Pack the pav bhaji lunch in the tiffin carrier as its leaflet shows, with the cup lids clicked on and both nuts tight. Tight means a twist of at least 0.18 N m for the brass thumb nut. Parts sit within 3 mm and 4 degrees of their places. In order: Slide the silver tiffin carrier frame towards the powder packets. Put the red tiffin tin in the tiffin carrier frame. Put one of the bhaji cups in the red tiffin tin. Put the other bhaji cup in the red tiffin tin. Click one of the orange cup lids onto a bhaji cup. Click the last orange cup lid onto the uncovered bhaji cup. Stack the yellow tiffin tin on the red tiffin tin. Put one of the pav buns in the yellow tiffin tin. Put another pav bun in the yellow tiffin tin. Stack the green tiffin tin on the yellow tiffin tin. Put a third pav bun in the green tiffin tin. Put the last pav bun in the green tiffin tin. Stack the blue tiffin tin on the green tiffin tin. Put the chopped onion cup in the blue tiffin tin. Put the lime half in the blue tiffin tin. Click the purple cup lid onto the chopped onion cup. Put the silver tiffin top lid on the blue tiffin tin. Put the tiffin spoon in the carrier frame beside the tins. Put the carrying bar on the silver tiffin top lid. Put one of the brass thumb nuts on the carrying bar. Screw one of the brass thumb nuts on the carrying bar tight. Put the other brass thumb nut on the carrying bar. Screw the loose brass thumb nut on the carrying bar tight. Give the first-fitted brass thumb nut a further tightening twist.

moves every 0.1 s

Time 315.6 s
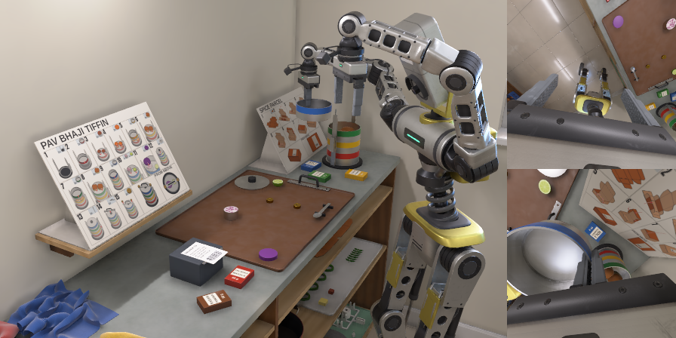C522 R555663808500600500470500596003e623626790 L563609616500600500474500597110e626579590

R533487537500486500500e519481494
R533492538500486500500
R534496539500486500500
R535499538500487499500
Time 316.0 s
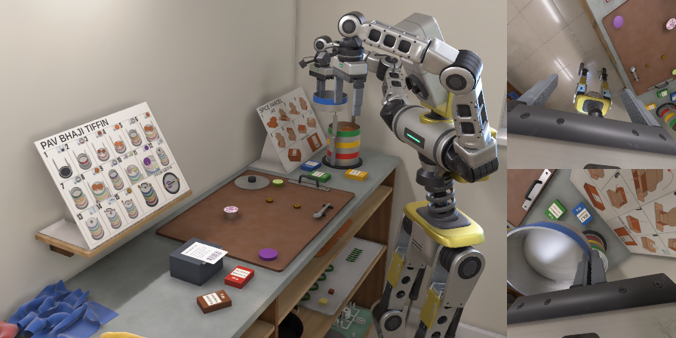C522 R570659825500600500451500587003e630622788 L563609616500600500474500597110e626579590

R534501538500487499500
R532501536500487500500
R526501529501490500500
R518501520501493499500
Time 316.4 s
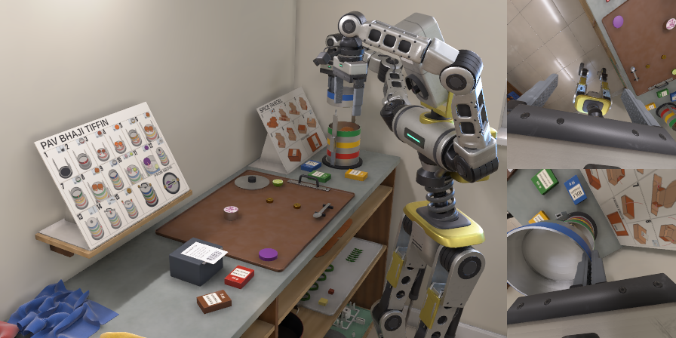C522 R584659840499600500436500577003e631623789 L563609616500600500474500597110e626579590

R509501510
hold
hold
hold
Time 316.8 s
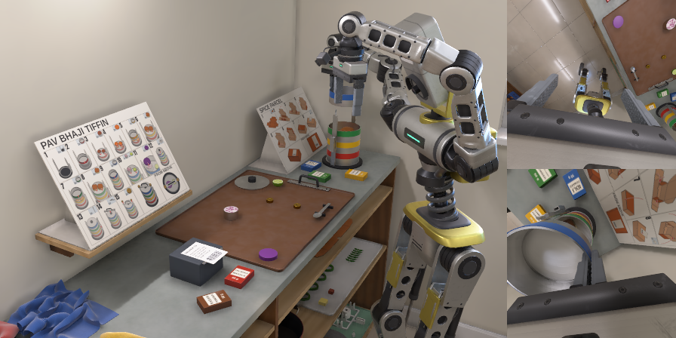C522 R586660843500600500433500575003e631623789 L563609616500600500474500597110e626579590

R500511500
R500523500
R500529500499499500500
R501530500
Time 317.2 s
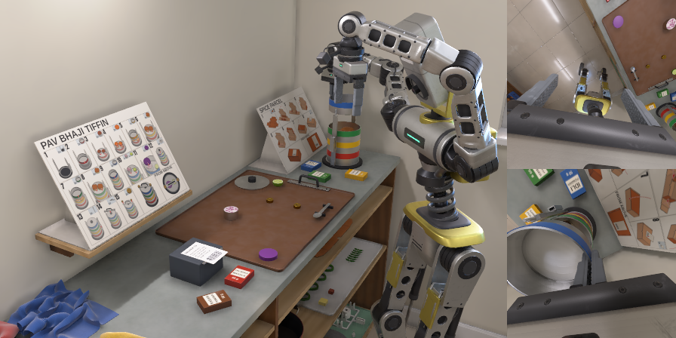C522 R586670843500600500433500574003e633627790 L563609616500600500474500597110e626579590

R501531499
R501530499
R500526500
R500519500
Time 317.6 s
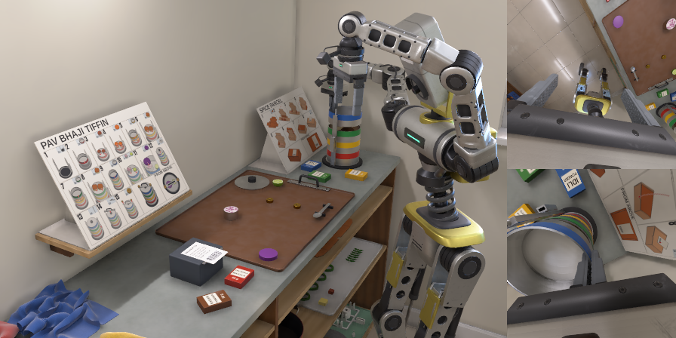C522 R587682843500600500433500574003e636631790 L563609616500600500474500597110e626579590

R500510500
hold
hold
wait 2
R500503499
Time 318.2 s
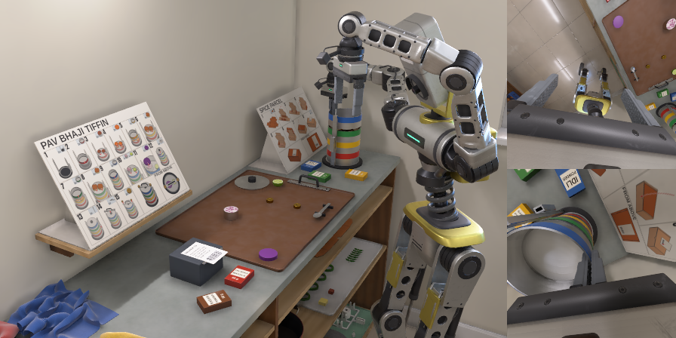C522 R587684843500600500433500574003e636632790 L563609616500600500474500597110e626579590

R500506500
R500506500
R500505500
hold
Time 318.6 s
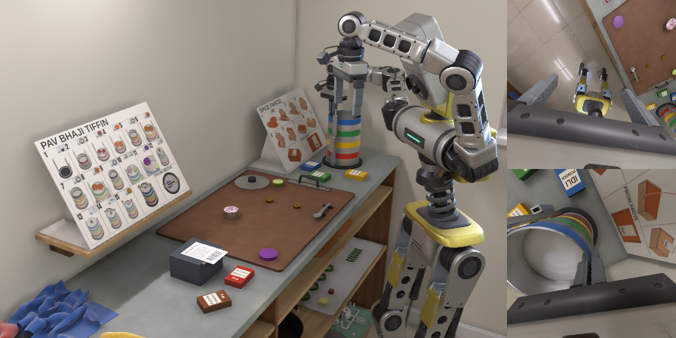C522 R587687843500600500433500574003e636633791 L563609616500600500474500597110e626579590

hold
hold
R500500500500500500519
hold
hold
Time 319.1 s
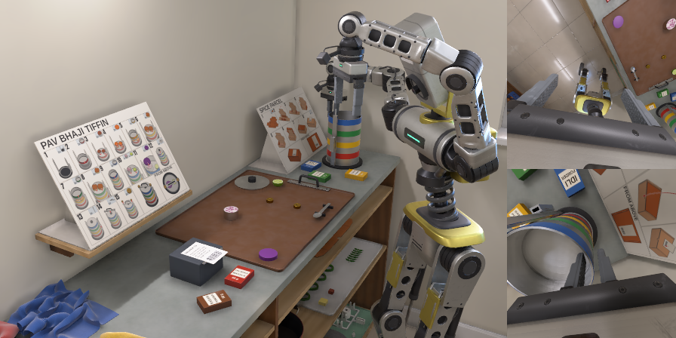C522 R587687843500600500433500574022e636633791 L563609616500600500474500597110e626579590

hold
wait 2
R500484500e499492498
R500468499
R497457494
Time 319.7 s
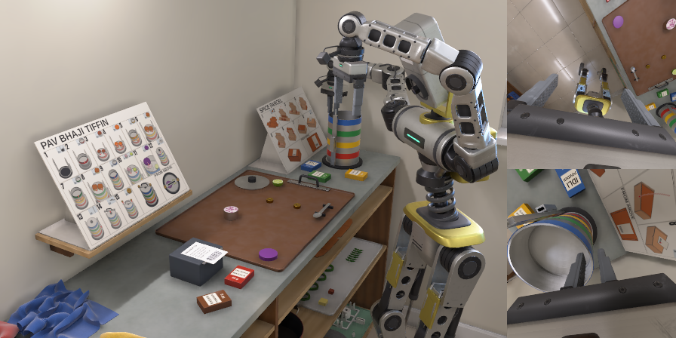C522 R587680843500600500433500574022e635630790 L563609616500600500474500597110e626579591

R492455488500500500540
R483466476499500500540
R474481464499500501540
R469492458499500501512
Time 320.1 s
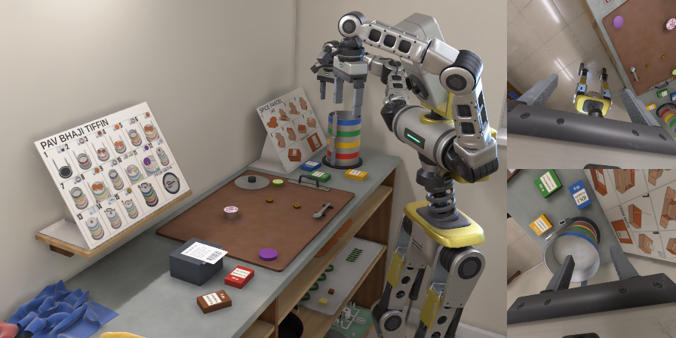C522 R579665833500600499433500574066e635625789 L563609616500600500474500597110e626579591

R468498456
R468502455499501501500
R468504455498501502500
R468507456
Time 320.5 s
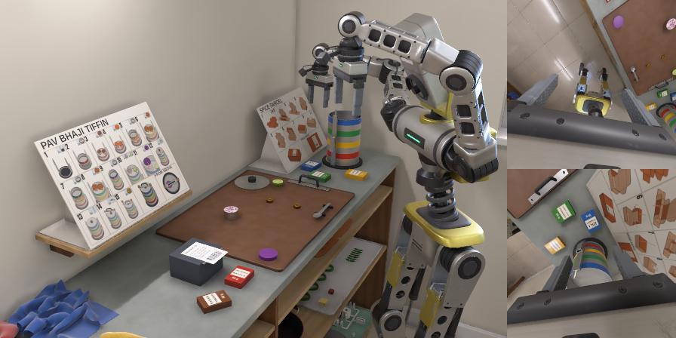C522 R565665813498600498434500575070e632626789 L563609616500600500474500597110e626579591

R469510457
R469513457499500501500
R469516458498500502500
R470518459
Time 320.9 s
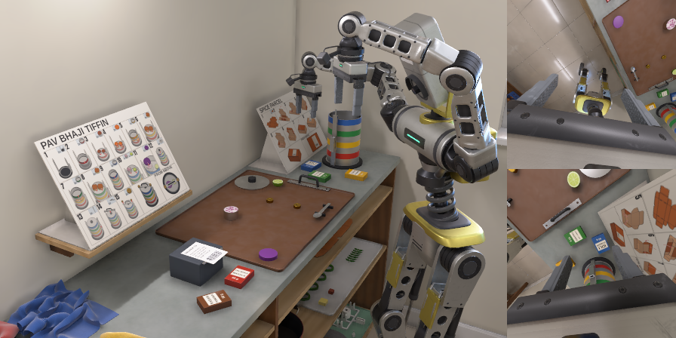C522 R551671794497600497434500575070e624629791 L563609616500600500474500597110e626579591

R470518459
R470518459499500501500
R471519459498500502500
R471519459
